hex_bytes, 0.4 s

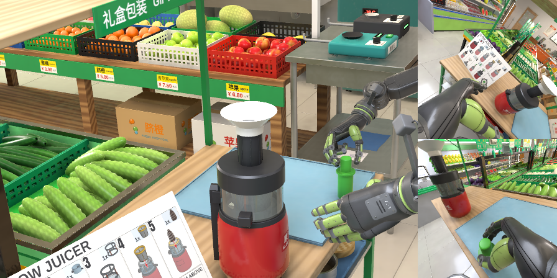R 321 784 1614, -2 71 -71, -100 0 3, 36, tips 15 20 124, 23 71 126, 6 71 126, -10 40 66, -22 40 60. L 204 558 993, -8 45 89, 91 -32 24, 96, tips 15 12 123, 21 -106 124, 4 -106 125, -13 -107 122, -28 -104 102. Base. Camera 905, -2 40 92, 100 6 0

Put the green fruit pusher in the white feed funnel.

800800800800800800E208028488018007A18018007A2801800800800800800800800800800800800800000800800800800800800800800800800800800800800800800800800
